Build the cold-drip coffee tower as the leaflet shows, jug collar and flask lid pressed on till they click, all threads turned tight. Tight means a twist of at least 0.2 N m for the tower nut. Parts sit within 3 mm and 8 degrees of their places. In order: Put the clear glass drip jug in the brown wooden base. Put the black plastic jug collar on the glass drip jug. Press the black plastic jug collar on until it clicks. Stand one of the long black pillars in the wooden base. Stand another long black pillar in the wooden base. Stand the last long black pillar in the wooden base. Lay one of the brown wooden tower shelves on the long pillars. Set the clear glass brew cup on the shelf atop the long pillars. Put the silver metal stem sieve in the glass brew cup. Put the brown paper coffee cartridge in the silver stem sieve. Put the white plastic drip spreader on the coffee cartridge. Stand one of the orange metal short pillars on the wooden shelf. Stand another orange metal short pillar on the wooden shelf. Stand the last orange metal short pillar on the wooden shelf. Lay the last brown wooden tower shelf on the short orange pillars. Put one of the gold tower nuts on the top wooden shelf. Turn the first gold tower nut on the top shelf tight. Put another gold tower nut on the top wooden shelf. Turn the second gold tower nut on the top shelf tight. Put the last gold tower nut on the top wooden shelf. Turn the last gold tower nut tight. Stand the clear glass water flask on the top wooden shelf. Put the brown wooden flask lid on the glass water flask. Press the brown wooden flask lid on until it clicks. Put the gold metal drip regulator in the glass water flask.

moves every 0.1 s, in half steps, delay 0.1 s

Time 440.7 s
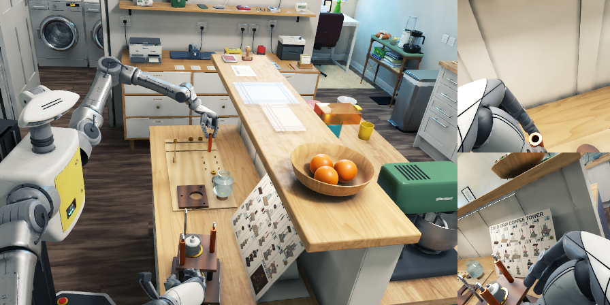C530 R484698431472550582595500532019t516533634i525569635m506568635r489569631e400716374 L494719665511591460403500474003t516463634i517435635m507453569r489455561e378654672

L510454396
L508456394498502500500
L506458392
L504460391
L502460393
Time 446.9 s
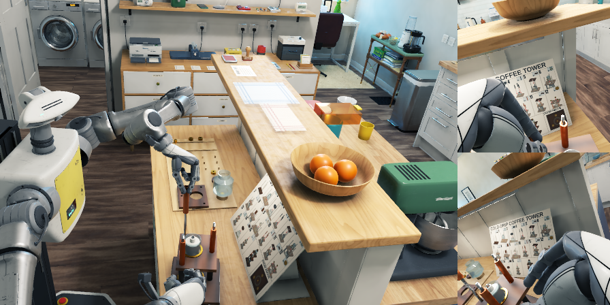C530 R484698431472550582595500532019t516533634i525569635m506568635r489569631e400716374 L480684507510592461402502480000t517458635i517441636m506453580r489456571e464654608

L498498502502500500500t501492498
L503502496510500502500t501493498i501505498m500500497r500500497
L505504491516500502500t501494498m500500497r500500497
L503504492514500502500m500500497r500500497
L500502498t501493498i501506498m500500497r500499497
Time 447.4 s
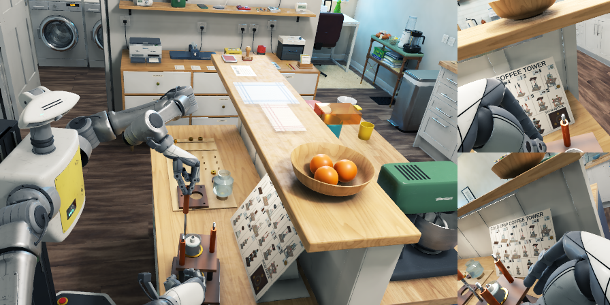C530 R484698431472550582595500532019t516533634i525569635m506568635r489569631e400716374 L481684506509594467402502480000t518455634i518443635m506453576r489456567e465652604

L497502504t501492498i501508498m500500497
L497506506t501491497i501509497m500500497r500499497
L497508504t501490497i502511496m500500497
L500508502t501491497i502510497m500500497r500499497
Lt501489496i502511496m500499497
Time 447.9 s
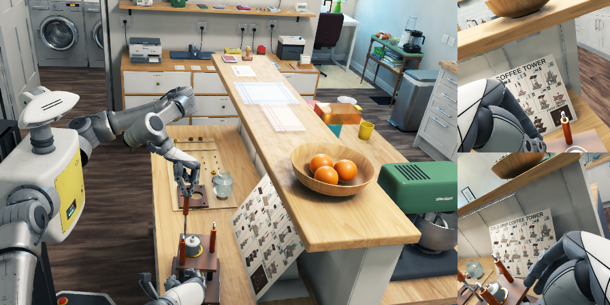C530 R484698431472550582595500532019t516533634i525569635m506568635r489569631e400716374 L481686505509595470402503480000t518455634i518443636m507453571r489455563e465652603

L497502504t501488496i501512496r500499498
Lt501486495i502513494r500499499
Lt501486495i502513495
Lt501486495
L498500502498500500500t501486495
L498502502t501487495
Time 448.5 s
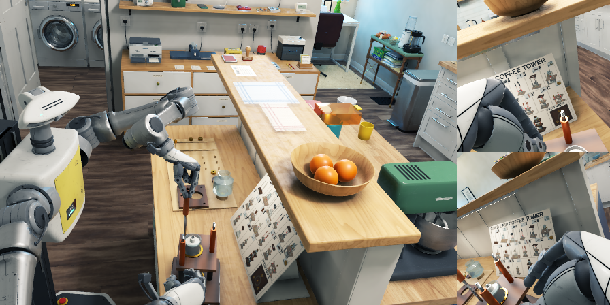C530 R484698431472550582595500532019t516533634i525569635m506568635r489569631e400716374 L481687505509595470402503480000t518454634i518443636m507452568r489454560e465653603

L498506502498500500500t501487495
L498508502496500499500t501487495
L496510501494500499500t501487496
L496512501494500499500t501487496
L498516502494500499500t501489496i502512496
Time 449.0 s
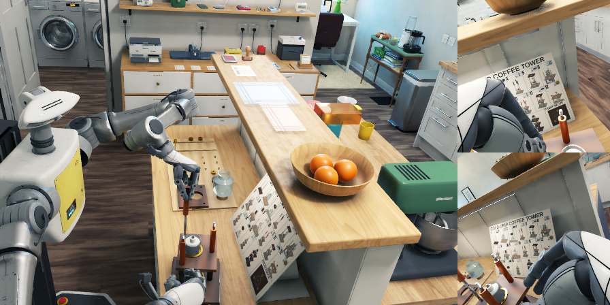C530 R484698431472550582595500532019t516533634i525569635m506568635r489569631e400716374 L481689505509594467402502480000t518454634i518443636m507452568r489454560e466655603

L498518502494502499500t501493497i502508497
L495518503492502499500t500494498i501507498m500500501r500500501
L497518504492500499500t501492497i501508497r500501502
L497516504494500499500t501490497i501509497r500500501
L497514504496500497500t501488496i502511496
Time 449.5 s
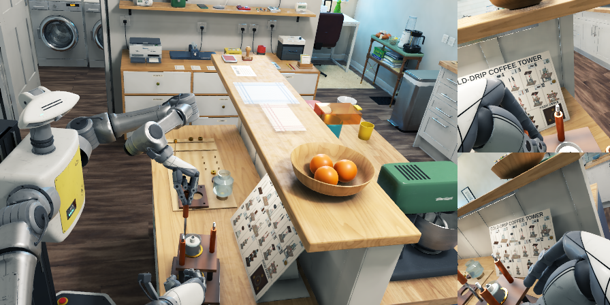C530 R484698431472550582595500532019t516533634i525569635m506568635r489569631e400716374 L481693504510592461402502481000t518455635i518443636m507452568r489454561e467660606

L499510504496500499500t501487496i502512496r500499499
Lt501486495i502513495m500500499
Lt501485495i502514495
Lt501485495
Lt501485495
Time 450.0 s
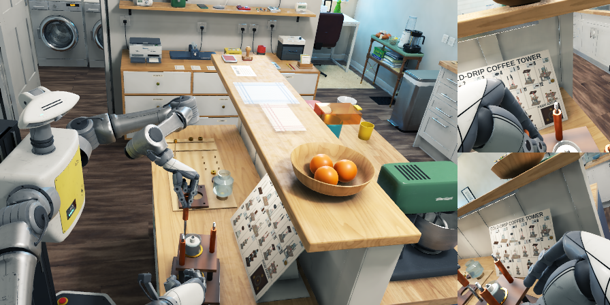C530 R484698431472550582595500532019t516533634i525569635m506568635r489569631e400716374 L481695504510591459402502481000t518455635i518444636m507451568r489453561e467663606

L497502504t501485495
L497506506498500498500t501485495
L499514506494500497500t501485495
L499520506492500499500t501485495
L499524506492500499500t501485495e502528512
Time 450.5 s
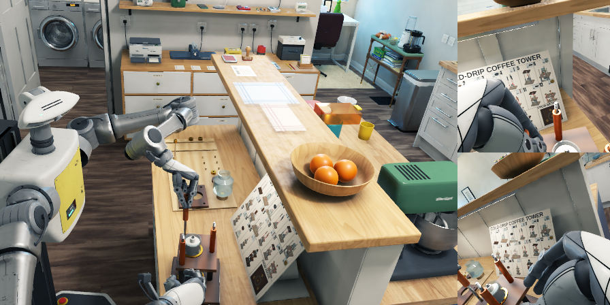C530 R484698431472550582595500532019t516533634i525569635m506568635r489569631e400716374 L481697504511590458402503481000t518455635i518444636m507451567r489453561e467665607

L499526506492500499500t501485495e501526508
L499530506490500498500t501485494e500534510
L499532508490500498500t501484494
L497532508492500499500t501485494
L497530508494500499500t501485495
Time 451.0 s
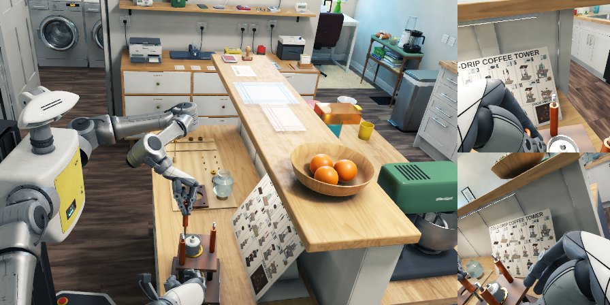C530 R484698431472549582595500532019t516533634i525569635m506568635r489569631e400716374 L481703504512587451402503481000t518455635i518444636m507451567r489453561e468672610

L497528508t501485495
L497526508t501485495
L499524508t501485495
L499522508t501485495
L499520508t501484494
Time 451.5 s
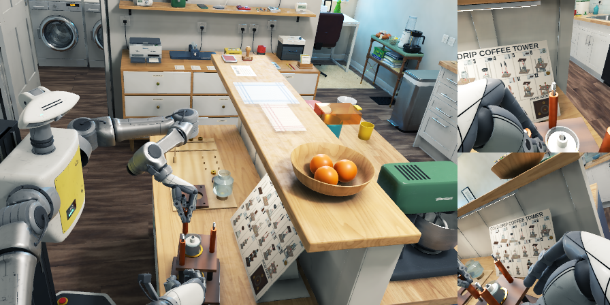C530 R484698431472549582595500532019t516533634i525569635m506568635r489569631e400716374 L481710503512585449402503481000t518455635i518443636m507451567r489453561e468679610

L499518508t501484494
L499514508t501484494
L499510508t501485495
L499508508t501485495
L499506508t501485495
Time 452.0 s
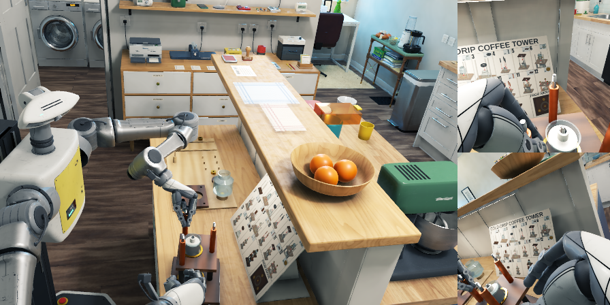C530 R484698431472550582595500532019t516533634i525569635m506568635r489569631e400716374 L481715503512585449402503481000t518455635i518443636m507451567r489453561e468682610

Lt501484494
Lt501484494
Lt501484494
Lt501485495
Lt501488496i502511496
L497498504t500496499i500504499
L498498502500500500500t500500499i500499500
L498496500t500501500
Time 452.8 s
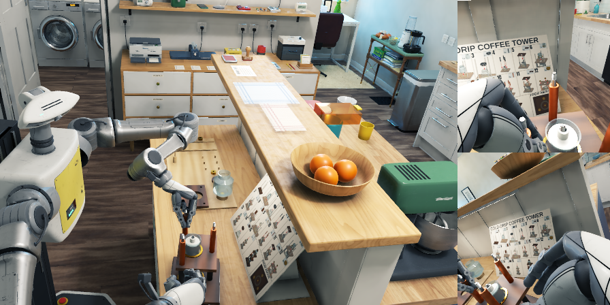C530 R484698431472550582595500532019t516533634i525569635m506568635r489569631e400716374 L481715503512585450402503480000t517456635i518442636m507451567r489453561e468683610

Li500500499
L496492501t500501500i500499500
L496490501t500502500i500496500
L495488503500500498500t499505499i499492499m500501504r500501503
L497486504t499508499i498483499m500501506r500501505e500482502
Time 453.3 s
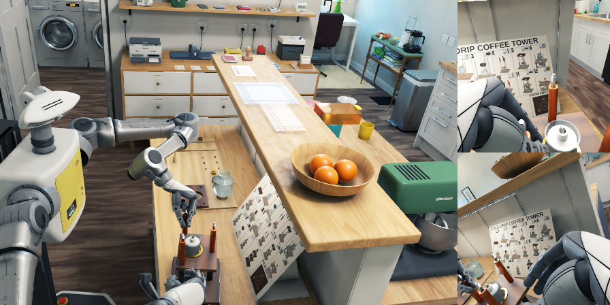C530 R484698431472550582595500532019t516533634i525569635m506568635r489569631e400716374 L481714503512586450402502481000t517459635i518442636m507451567r489453561e468682610

L497470504t499510500i498483498m500500506r500501506e500474502
L500454502t498510500i499488499m500500503r500501506e498464500
L501432504500498500500t499508500i500496500m500502505r500501505
L505420509502496500500m500501506r500502504
L504428511502496500500
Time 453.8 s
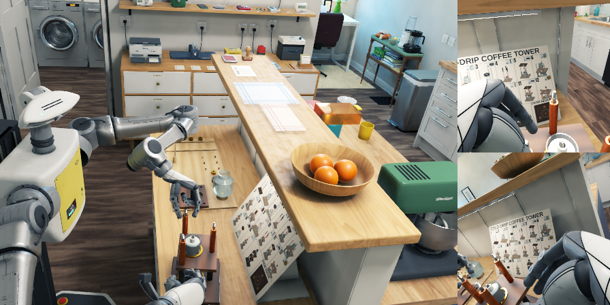C530 R484698431472550582595500532019t516533634i525569635m506568635r489569631e400716374 L482703504513586450402503480017t515472634i516425635m507454576r489455569e468674610

L503450509
L501474506
hold
Lm500500501
hold
hold
